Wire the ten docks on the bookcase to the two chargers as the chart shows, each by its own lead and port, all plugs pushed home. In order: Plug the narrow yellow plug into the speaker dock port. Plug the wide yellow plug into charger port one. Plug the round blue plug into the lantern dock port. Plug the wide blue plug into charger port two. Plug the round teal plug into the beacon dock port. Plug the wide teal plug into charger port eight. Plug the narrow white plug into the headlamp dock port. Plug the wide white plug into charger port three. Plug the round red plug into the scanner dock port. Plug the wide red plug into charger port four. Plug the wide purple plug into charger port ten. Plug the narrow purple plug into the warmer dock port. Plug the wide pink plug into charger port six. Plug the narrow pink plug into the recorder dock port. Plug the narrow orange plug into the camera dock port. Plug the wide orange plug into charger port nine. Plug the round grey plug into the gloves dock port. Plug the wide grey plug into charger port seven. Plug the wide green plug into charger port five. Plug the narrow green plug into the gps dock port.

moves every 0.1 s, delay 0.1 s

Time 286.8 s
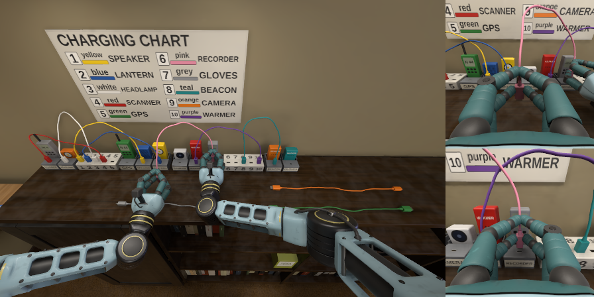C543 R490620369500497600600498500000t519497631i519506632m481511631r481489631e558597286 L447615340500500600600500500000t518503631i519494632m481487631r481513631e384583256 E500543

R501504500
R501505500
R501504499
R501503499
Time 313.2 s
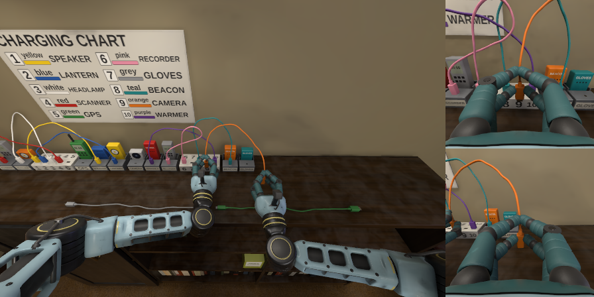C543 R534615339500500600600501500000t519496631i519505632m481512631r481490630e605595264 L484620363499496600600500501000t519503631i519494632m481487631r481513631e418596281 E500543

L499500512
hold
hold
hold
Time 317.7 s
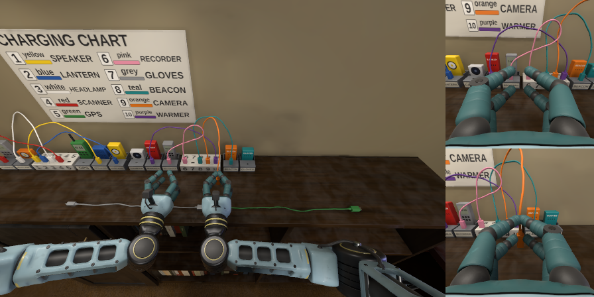C543 R495616339500499600600499500000t519496631i519505632m481512631r481490630e572608274 L452615339500502600600499500013t519515631i519485631m481485631r481515631e388584263 E500543

hold
hold
hold
hold
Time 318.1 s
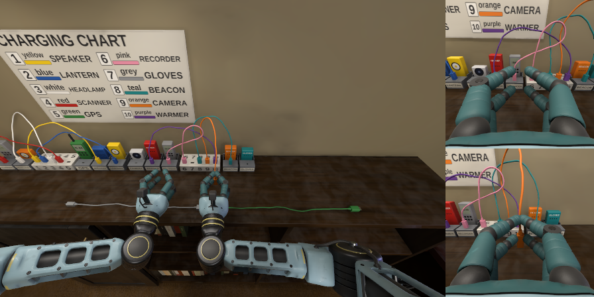C543 R494616339500500600600500500000t519496631i519505632m481512631r481490630e569609274 L450615339499501600600499501013t519515631i519485631m481485631r481515631e385582261 E500543

hold
B500504500
B500512500
B500522500
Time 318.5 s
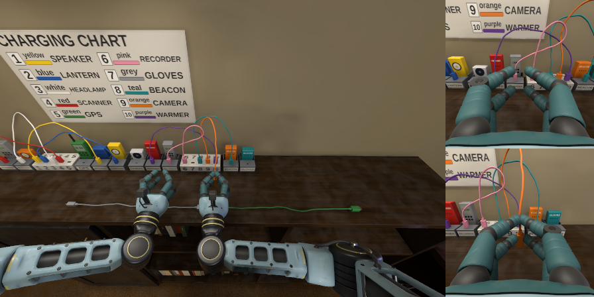C543 R493616339500500600600500500000t519496631i519505632m481512631r481490630e569608274 L450615339499501600600500501013t519515631i519485631m481485631r481515631e385582261 E500543

B500531500
B500539500
B500545500
B500551500
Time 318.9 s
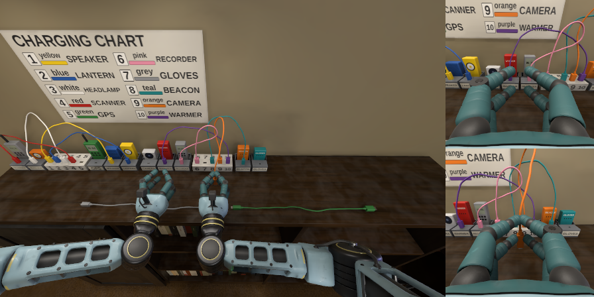C543 R493616339500500600600500500000t519496631i519505632m481512631r481490630e571608274 L450615339499501600600500501013t519515631i519485631m481485631r481515631e387582261 E500543

B500555500
B500558499
B500559499
B500559500
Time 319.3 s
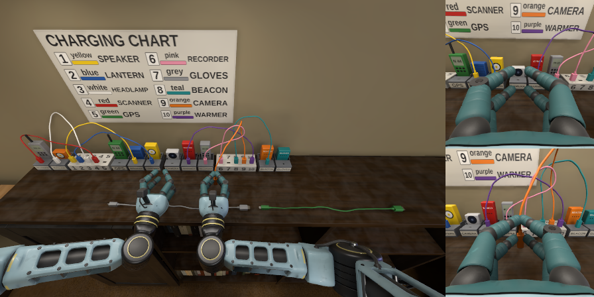C543 R494616339500500600600500500000t519496631i519505632m481512631r481490630e572608274 L450615339499501600600500501013t519515631i519485631m481485631r481515631e389582261 E500543

B500558500
B501555500
B501550500
B500543500
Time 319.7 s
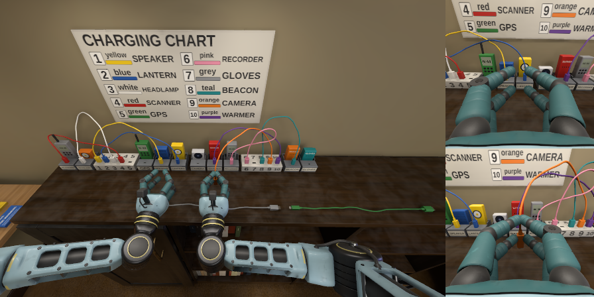C543 R494616339500500600600499500000t519496631i519505632m481512631r481490630e573609274 L450615339499501600600499501013t519515631i519485631m481485631r481515631e389582261 E500543

B500536500
B500529500
B500520500
R502499499 B500510500
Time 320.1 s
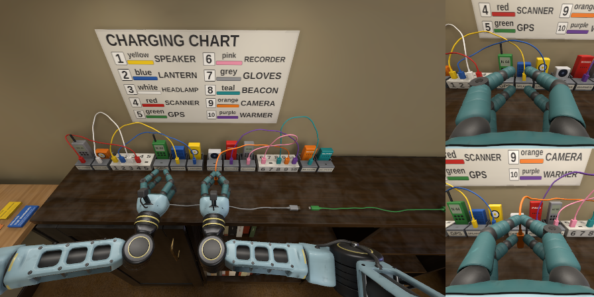C543 R495616339500500600600499500000t519496631i519505632m481512631r481490630e572608274 L451615339499501600600499501013t519515631i519485631m481485631r481515631e388582261 E500543

hold
hold
hold
hold
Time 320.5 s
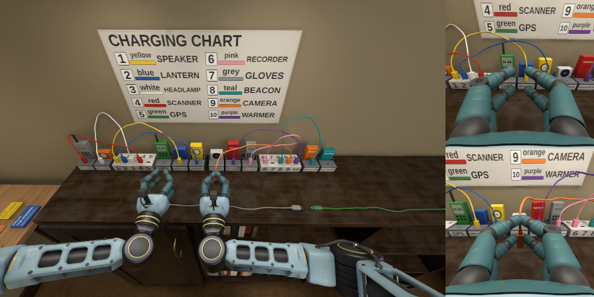C543 R494616339500500600600500500000t519496631i519505632m481512631r481490630e569608274 L450615339499501600600500501013t519515631i519485631m481485631r481515631e385582261 E500543

hold
hold
hold
hold
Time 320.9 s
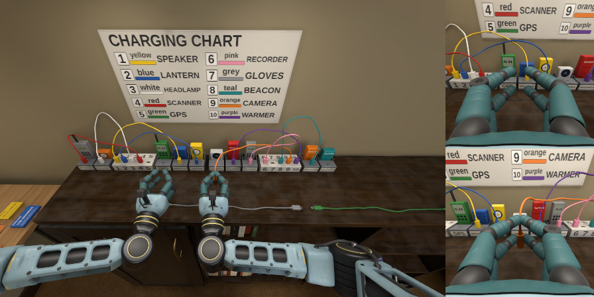C543 R494616339500500600600499500000t519496631i519505632m481512631r481490630e570608274 L450615339499501600600499501013t519515631i519485631m481485631r481515631e386582261 E500543

hold
hold
hold
hold
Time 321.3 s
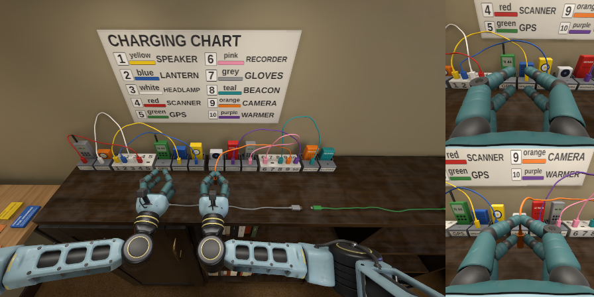C543 R494616339500500600600500500000t519496631i519505632m481512631r481490630e569608274 L450615339499501600600499501013t519515631i519485631m481485631r481515631e386582261 E500543

hold
hold
R500502511501500500500 L500500499501500500500
R499505525503500501500 L499500500
R498508542 L498501500501500501500
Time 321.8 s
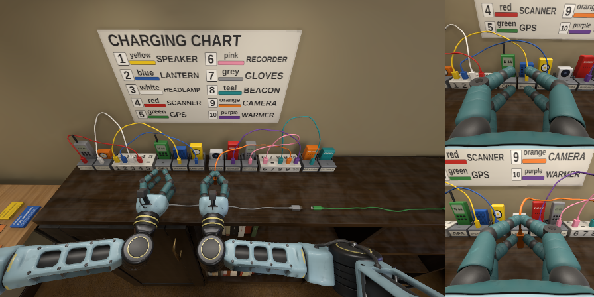C543 R494617340500500600600500500000t519496631i519505632m481512631r481490630e569608274 L450615339499501600600499501013t519515631i519485631m481485631r481515631e386582261 E500543

R499508552503499501500e485489516
R500506554e484486518
R501504548e485487516
R502502536
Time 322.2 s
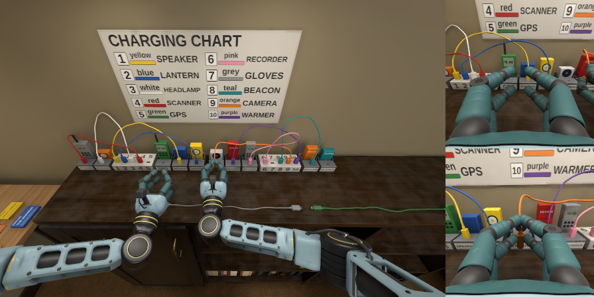C543 R493620358500495600600501500000t519496631i519505632m481512631r481490630e564605279 L449615339499500600600500501013t519515631i519485631m481485631r481515631e386582261 E500543

R502501523499500500500
R501500512
R501500504
hold
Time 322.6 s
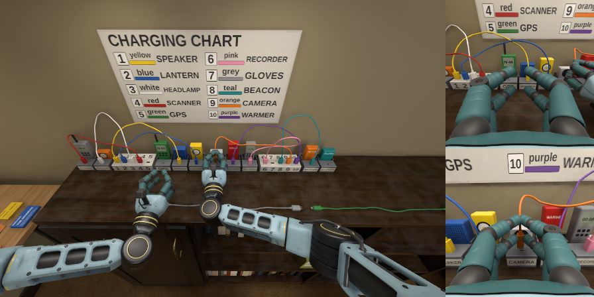C543 R493620368500496600600501500000t519496631i519505632m481512631r481490630e560603281 L449615339499500600600500501013t519515631i519485631m481485631r481515631e386582261 E500543

hold
hold
hold
R502499499 L502498499
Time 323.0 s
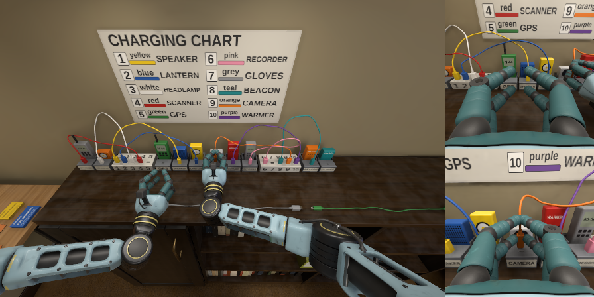C543 R493620369500496600600500500000t519496631i519505632m481512631r481490630e560603282 L449615339499500600600500501013t519515631i519485631m481485631r481515631e386582261 E500543

hold
hold
R502499499 L502499499
hold
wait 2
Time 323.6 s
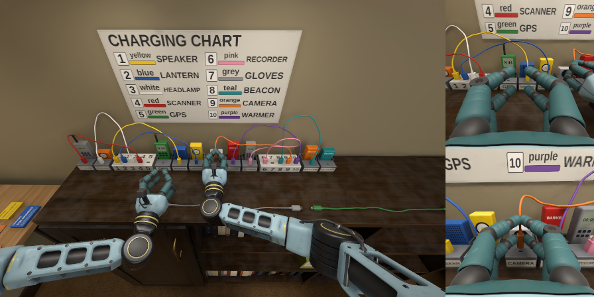C543 R493620369500496600600500500000t519496631i519505632m481512631r481490630e560603282 L450615339499500600600500501013t519515631i519485631m481485631r481515631e386582261 E500543

hold
R501502500
R502504501
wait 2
R501500499
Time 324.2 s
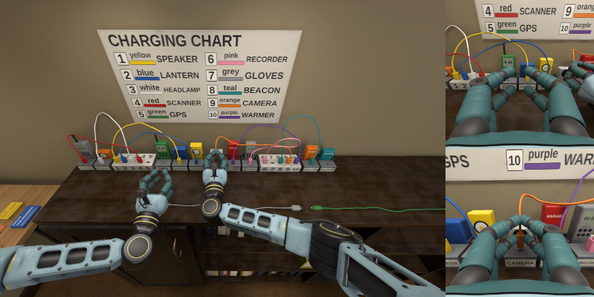C543 R493621369500496600600500500000t519496631i519505632m481512631r481490630e560603281 L450615339499500600600500501013t519515631i519485631m481485631r481515631e386582261 E500543

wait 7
R501501499
R501502499
R501503499
R501503499
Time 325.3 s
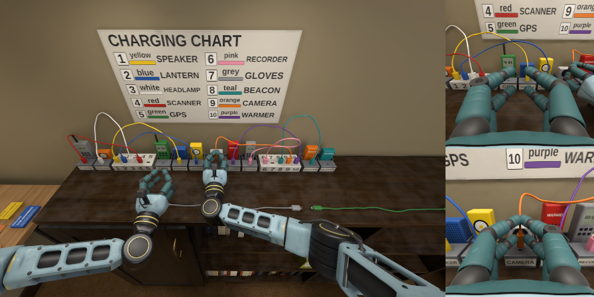C543 R493622369500496600600500500000t519496631i519505632m481512631r481490630e559603281 L450615339499500600600500501013t519515631i519485631m481485631r481515631e386582261 E500543

R501504499
R501505499
R501507500
R501508501
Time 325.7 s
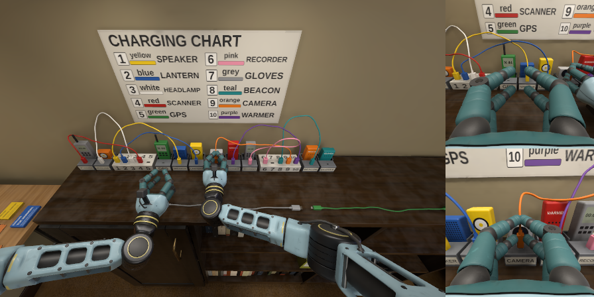C543 R493623370500496600600500500000t519496631i519505632m481512631r481490630e559603282 L450615340499500600600500501013t519515631i519485631m481485631r481515631e386582261 E500543

R501510501
R501510501
R502510501
hold
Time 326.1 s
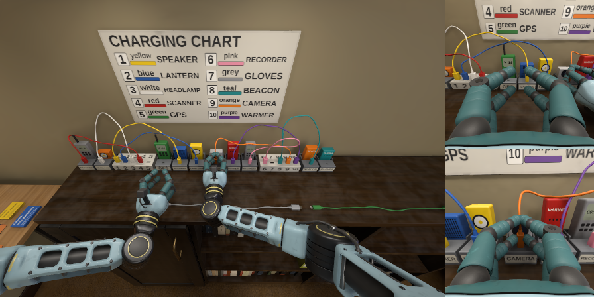C543 R493625371500495600600500500000t519496631i519505632m481512631r481490630e557603282 L450615340499500600600500501013t519515631i519485631m481485631r481515631e386582262 E500543

hold
hold
R501502501t500527481i500460466m500461472r500538472
R501498500t500519487i500469477m500469481r500529481
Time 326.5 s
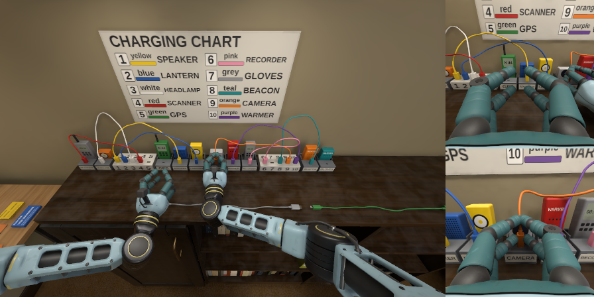C543 R493625371500495600600500500000t519496631i519505632m481512631r481490630e557603282 L450615340499500600600500501013t519515631i519485631m481485631r481515631e386582263 E500543

R501498499t500501497i500491493m500488495r500510495
Rt500488501i500509499m500503500r500495501 L501499499500501500500
Rt500488501i500513500m500505501r500493501 L500498496500504501500
Ri500513501r500493501 L499497495499508503500
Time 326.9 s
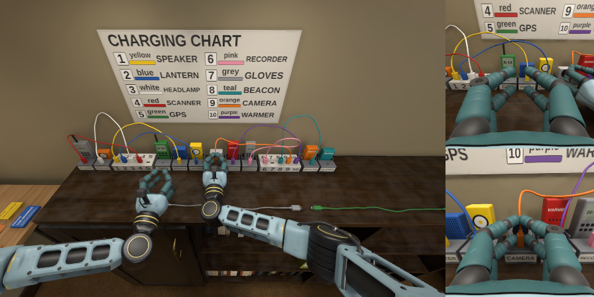C543 R493624369500496600600500500001t519490630i519508630m481514631r481488631e558604281 L450615339500500600600500500013t519515631i519485631m481485631r481515631e385582261 E500543

Ri500507500m500504500 L498496495498514506500
Ri500502500m500501500r500498500 L498495495497518508500
R502499493e503499502 L497495494496519509500
R502499486r500501500 L497496495496519510500
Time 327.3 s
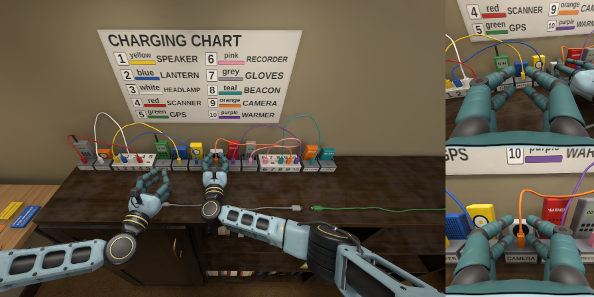C543 R493624369500496600600500500018t519483631i519517631m481518631r481482631e558604281 L449614338517504598598507482013t519515631i519485631m481486631r481515631e381576256 E500543

R501499472 L498496495495519510500
R501499459 L498497496495519511500
R501498444e517512484 L497498496494519512500
R503496436501499499500e521511482 L497498496493518512500
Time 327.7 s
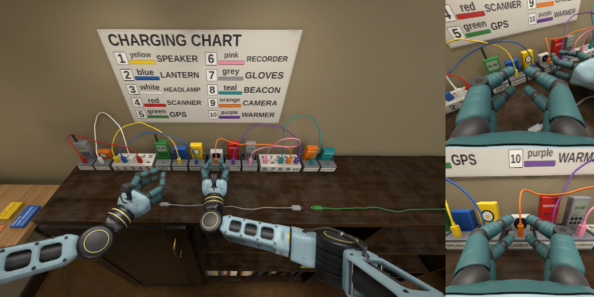C543 R493624358500496600600500500018t519483631i519517631m481517631r481483631e562605278 L449613336539513591590518459013t519515631i519485631m481486631r481515631e376566248 E500543

R513494437501492498500e539505484 L497499496493517512500
R525492445502484496500e560495486 L498499496493517513500
R539493462502477491500e577478490 L499500497492517513500
R547494478502474487500e583461491 L500500497492516513500
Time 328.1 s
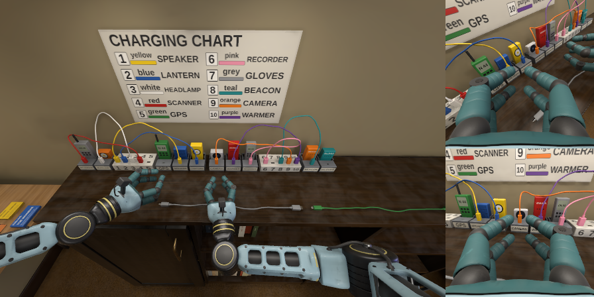C543 R499622337486496599599497514018t519483631i519517631m481517631r481483631e577607273 L448613335554528579575526439013t519515631i519485631m481486631r481515631e375560243 E500543

R552494488501474483500e582448487 L499502498491515513500
R553493490500474480500e576439480 L498503497491516513500
R556492491498475478500 L498503496491516513500
R558492492496477477500 L498502495491516513500
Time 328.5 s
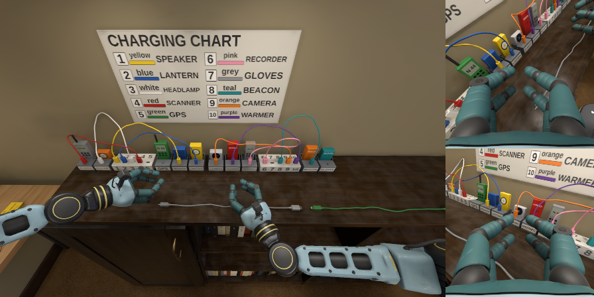C543 R516620332455503589586476545018t519483631i519517631m481517631r481483631e606591268 L447615334562546563556529423013t519515631i519485631m481486631r481515631e373558241 E500543

R559493494493479475500 L498503496490515513500
R557494496492481475500 L498504497490513513500
R543496498493486481500 L499503498492509510500
R528498499495491488500 L499502499495506507500
